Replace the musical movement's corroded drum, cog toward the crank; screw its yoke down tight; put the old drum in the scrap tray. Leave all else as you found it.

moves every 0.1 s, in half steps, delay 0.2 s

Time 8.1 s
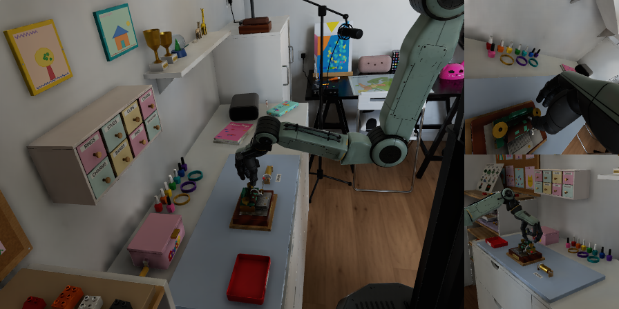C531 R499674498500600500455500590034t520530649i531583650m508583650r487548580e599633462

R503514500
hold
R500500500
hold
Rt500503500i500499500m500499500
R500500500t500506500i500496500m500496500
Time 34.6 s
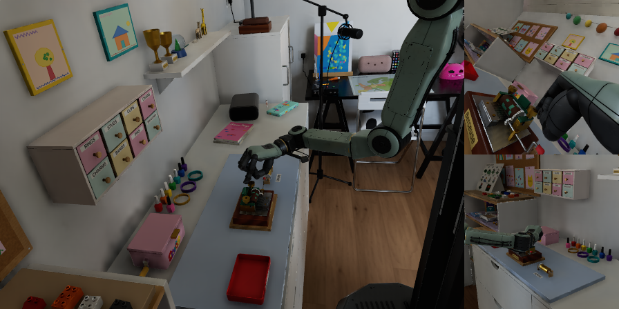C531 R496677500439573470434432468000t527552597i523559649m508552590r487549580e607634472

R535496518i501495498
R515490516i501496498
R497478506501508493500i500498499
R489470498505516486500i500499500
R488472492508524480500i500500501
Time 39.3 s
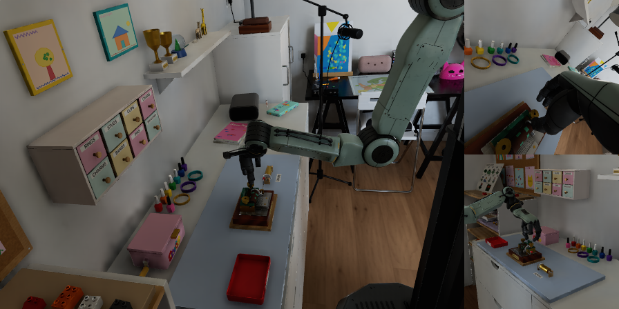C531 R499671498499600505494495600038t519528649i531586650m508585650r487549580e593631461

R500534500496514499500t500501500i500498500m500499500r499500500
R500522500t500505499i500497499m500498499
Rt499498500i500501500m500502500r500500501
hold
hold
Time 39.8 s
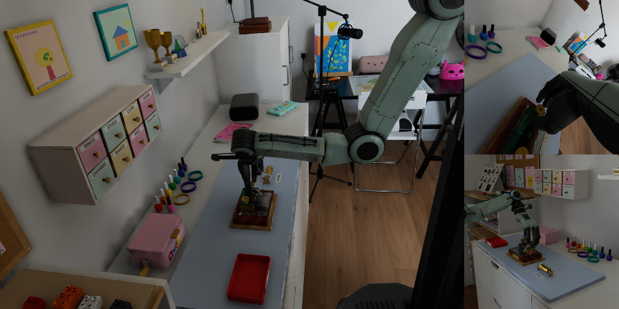C531 R499678498500600500519500598031t520532648i531581649m508581649r486549579e583628462

R501504501t500501500i500500501m500499500
R503508500500498500500t500504500i500496500m500496500
Ri500495500
Rt500504501i500494500m500496501
Rt500503500i500495500m500496500
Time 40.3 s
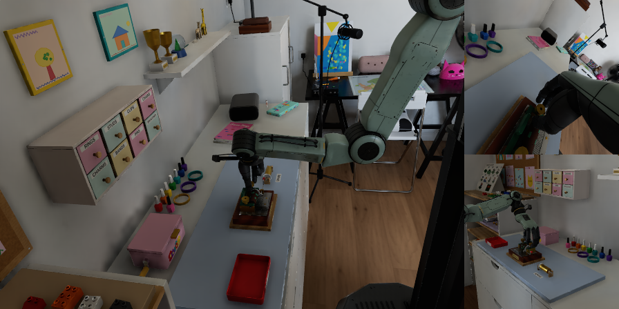C531 R499679498500600500518500598031t519531648i531581650m508581649r487549580e583628462

R500500500500496500500t500504500i500495500m500495500
R500500500500482500500t500505500i500499500m500495500
R500500500500464500500m500501500
R500500500500444500500t500502499i499497499m500499499
R500500500499428501500t500507497i499493498m500496498r500500497
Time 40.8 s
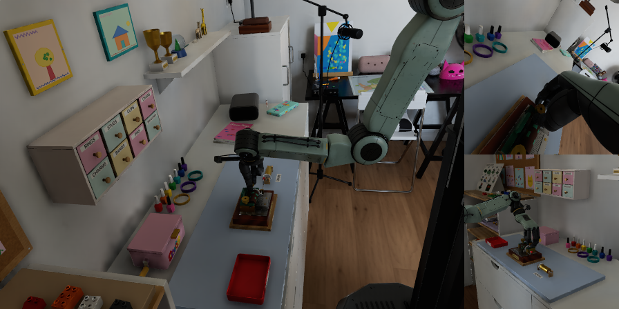C531 R499679498500600500508500600019t520537649i531575650m508575650r487549580e585629462

R501500501499426501500t501512496i499491497m500492497r500500496
R503500503500430500500t501514496i499492498
R501500501501434501500r500500497
R501500501500438503500r500500497
R503500500499440501500r500500497
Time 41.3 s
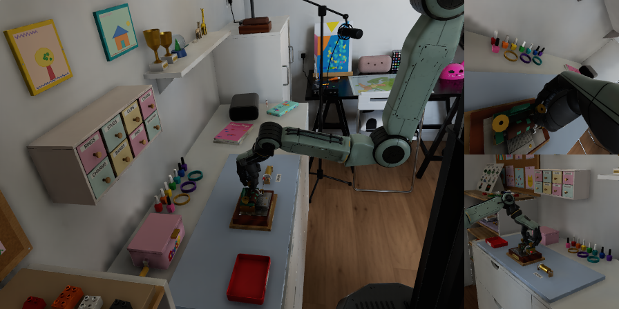C531 R499679498501600500445501584017t520538648i531573650m508575649r487549576e602633462

R501500501500442500500r500500497
R501500501500444500500r500501497
R501500501499444501500
R501500501499446501500r500501497
R501500501497448500500
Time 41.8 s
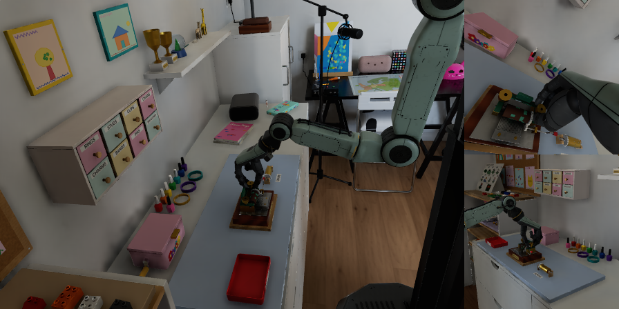C531 R500679498501600501409500541017t519538648i531573650m508575649r487549571e609635463

R500498503499464499500
R500496503r500501498
hold
hold
hold
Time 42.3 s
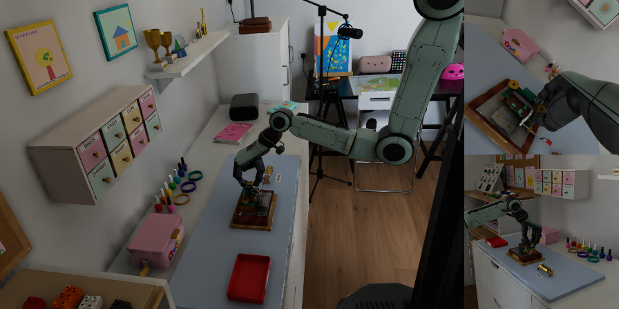C531 R500679498500600500401500510017t520538648i531573650m508575649r487551568e607634465

hold
R500494500
R500490500
R500484500
R499482501
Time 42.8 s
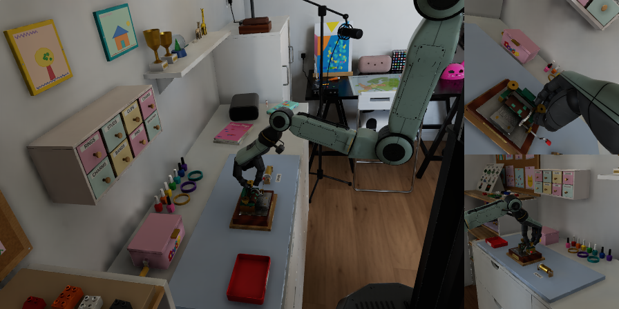C531 R500678499500600500401500511017t519538648i531573650m508575649r487551567e607634465

R485482511500502500500
R466484523500504500500
R442492539500508500500
R426506551500512500500
R427524550500512500500
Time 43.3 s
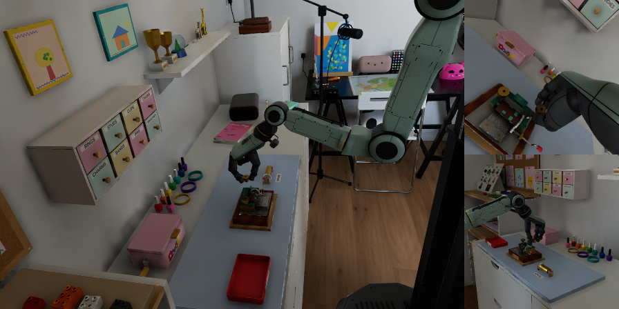C531 R494673502500600500401500513017t519538648i531573650m508575649r487551567e603633467

R441542541501510501500
R462556527501508501500
R478566515
R486568509500504503500
R492566506500504503500
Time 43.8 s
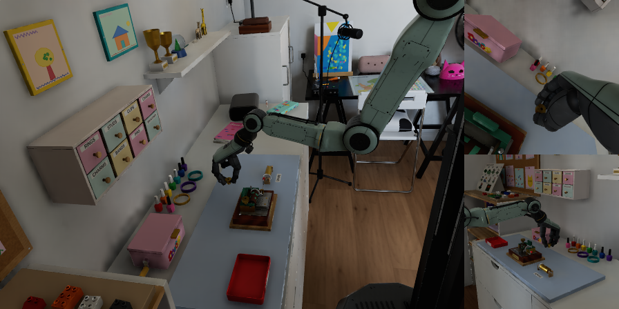C531 R478684513501600500403501522017t519538648i531573650m508575649r487551567e587628475

R496552504501502501500
R499534501
R499516499
hold
hold
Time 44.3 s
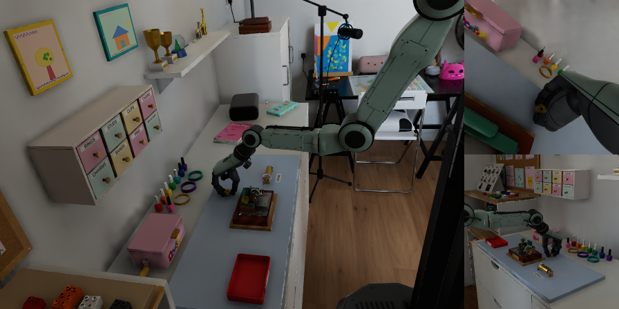C531 R476698515501600500403501524017t519538648i531573650m508574649r487551567e583627476

hold
R501502499500502500500t501510497i499495498m499495498r500501500
Rt501503499i500498499m500498499r500501500
Rt500499500i500501500m500501500r500499500
Rr500499500
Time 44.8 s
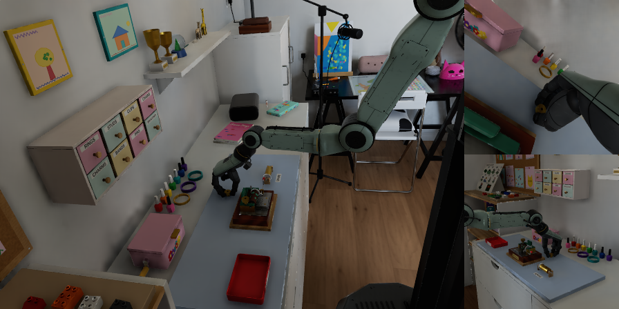C531 R476698515500600500403500525017t519538648i531573650m508575649r487551567e584627476

R500500500i500501500m500501500
R500496500t500499500i500501500m500501500
R500478500t500497500i500503500m500503500
R500458500t500493500i500509500m500507500r500499504
R500442500i500507500m500506500r500499506
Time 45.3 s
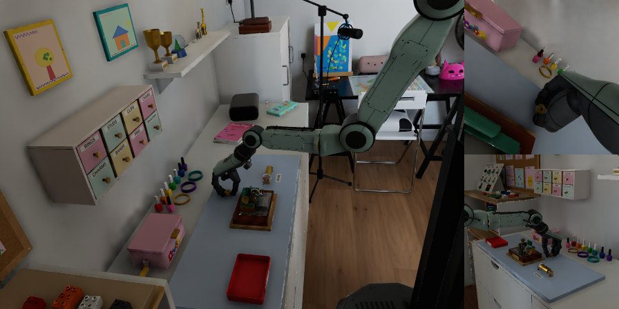C531 R477697514500600500403500525021t519536648i531575650m508577649r487551567e584627476

R501436499t500497500m500503500r500497508
R504432490500502500500t500499500r500499507
R510434477r500499506
R521446457500504500500
R530460435499504499500r500500502
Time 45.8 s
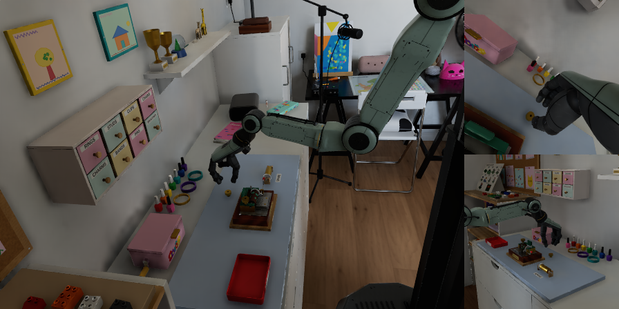C531 R477680513499600500403499526034t519530648i531582650m508583649r487548577e586628475

R538480421500506497500
R540494415500506500500
R541500410500506500500
R540500412499506499500
R536510422499506499500
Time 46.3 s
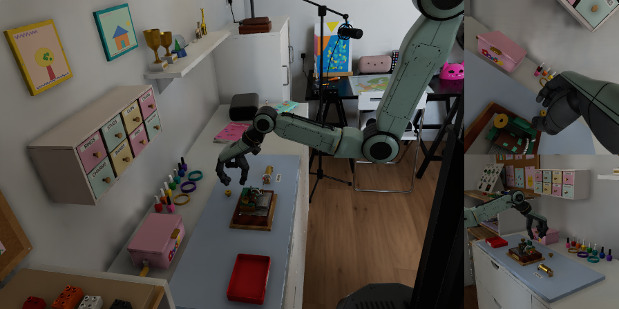C531 R487672493499600501405499531034t519529648i531582650m508582649r487548579e597632466

R530520435499504499500
R518528462
R505530488
R500522500
hold
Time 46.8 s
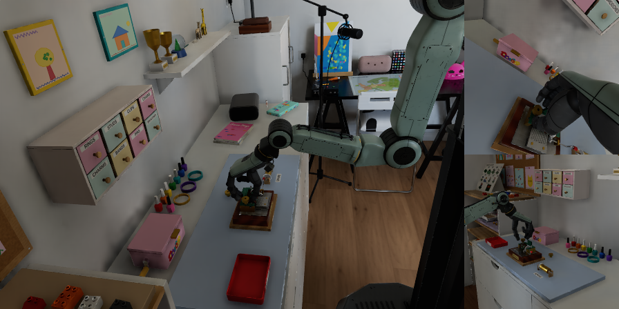C531 R495677477500600500406500534034t519529648i531582650m508582649r487548579e608634461

hold
hold
hold
R499500499t500501500i500498500
Rt500504500i500495500m500496500
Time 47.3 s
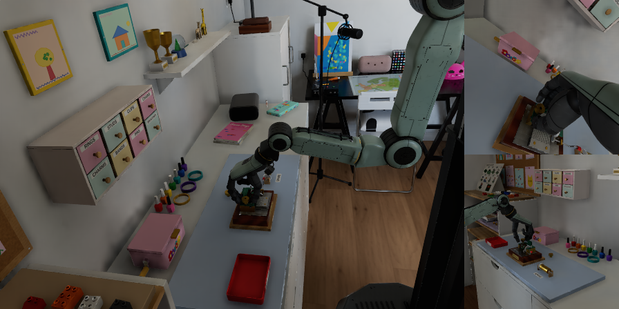C531 R495679477500600500406500534034t519529648i531582650m508582649r487548579e609635461

hold
Rt500504500i500495500m500496500
Rt500503500i500495500m500496500
R500500500500498500500t500503500i500495500m500496500
R500500500500482500500t500503500i499497500m500496500
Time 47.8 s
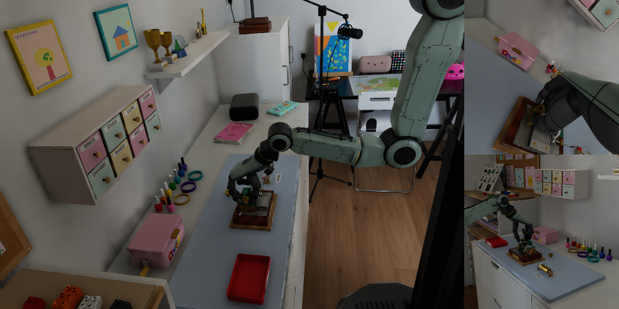C531 R494679477500600500406500534025t519534648i531577650m508578649r487548579e609634461

R500500500500464500500t500504500i499500499m500501500
R501500501500454500500t501500500i499498499m501500500
R501500501500448500500t501505499i499495499m500497499r500500499
R500500500500444500500t501510497i499492498m499493498r500500496
R500500500499440499500t501514496i499491498m499492497
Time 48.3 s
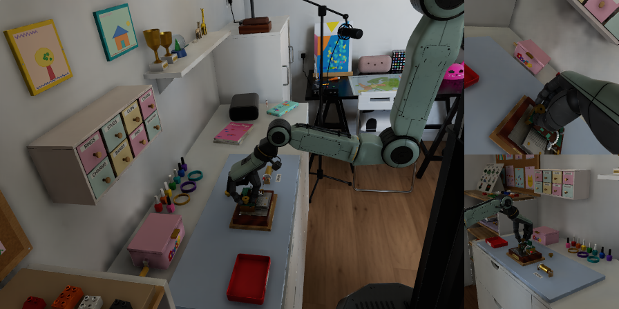C531 R494679477500600500400500506021t520536649i531575650m509577650r487548579e608634462

R500500500499438499500r500500496
R500500503500436500500t501514496i499491498r500500497
R500500503500432500500r500500497
R499500501499428499500r500501497
R499500501499424499500r500501497
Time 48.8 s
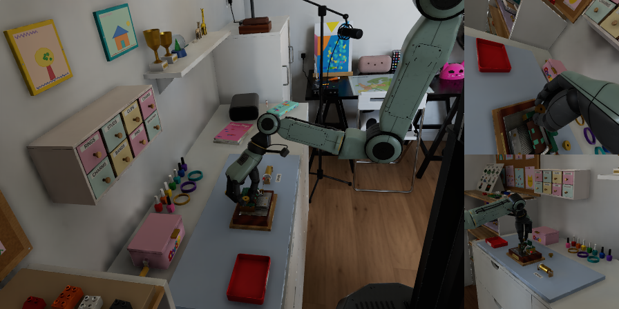C531 R494679477500600501414500449017t520537648i531573650m508574649r487548574e599633466

R499500501499424499500
R499498501500432497500t501514496r500501497
R500498500501448499500
R500496500501472499500
R500496500r500502499
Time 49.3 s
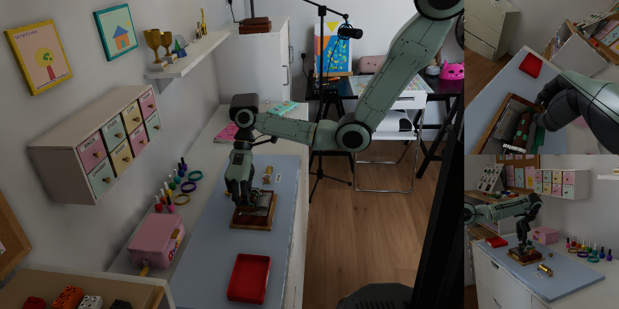C531 R494678477500600500465500406017t520537648i531572650m508574649r487550569e581626475

hold
hold
R500496500
R500490500
R500484500
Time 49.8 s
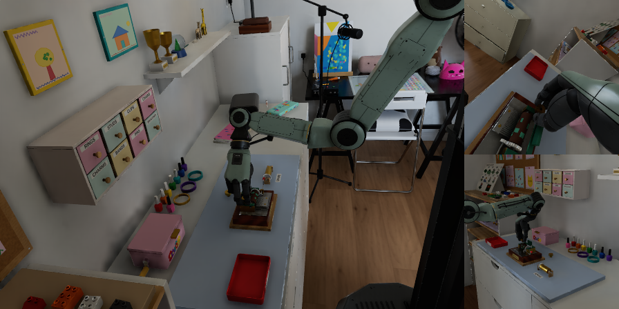C531 R494678477500600500473500404017t519537648i531572650m508575649r487552568e577624476

R497482500500502500500
R481482497500514500500
R460484493500530500500
R432494492500548500500
R413506491500562500500
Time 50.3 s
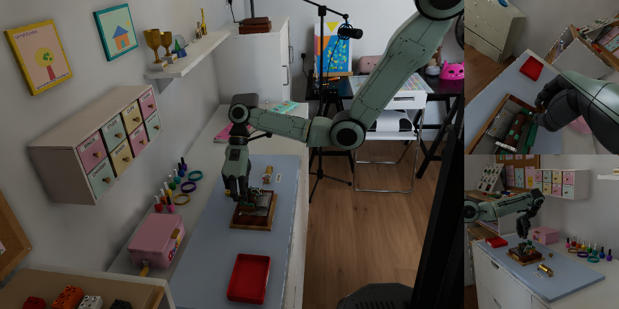C531 R491673477500600500465500406017t519537648i531572650m508575649r487552568e576624476

R415524489500566503500
R427542490500560503500
R452556494500546503500
R472564498502536504500
R483570498503528503500
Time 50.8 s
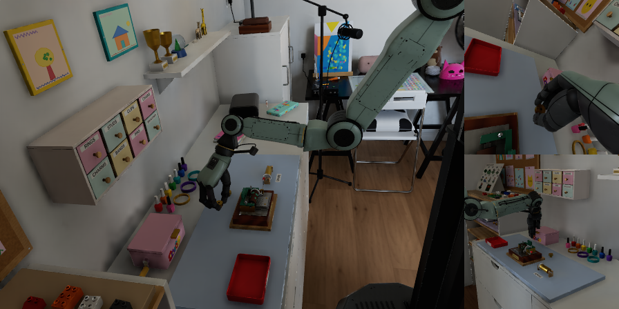C531 R470680474501600499421501438017t519537648i531572650m508575649r487552568e573623473

R489566498501522501500
R493550499500514503500
R497534500500506503500
R500516500
hold
